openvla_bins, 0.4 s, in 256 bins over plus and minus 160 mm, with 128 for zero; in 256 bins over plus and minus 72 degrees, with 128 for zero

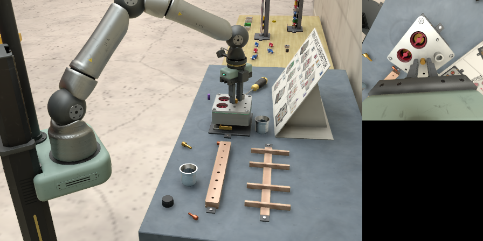R 192 -77 1504, 4 89 46, 79 -31 53, 22. Base. Camera 746, -4 -88 -47

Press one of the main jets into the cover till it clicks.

128 128 128 128 128 128 0 128 128 128
